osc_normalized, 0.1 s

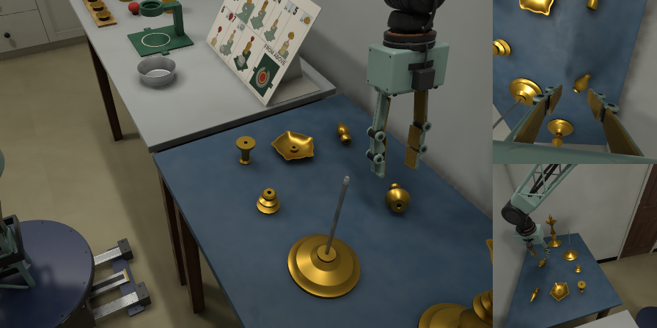R 561 905 126, 30 -6 -95, 15 99 -1, 69. Camera 970 332 730, -63 34 -70, 46 89 2

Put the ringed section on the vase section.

[0.005, 0.020, -0.036, 0.014, -0.017, -0.112, 0.22]
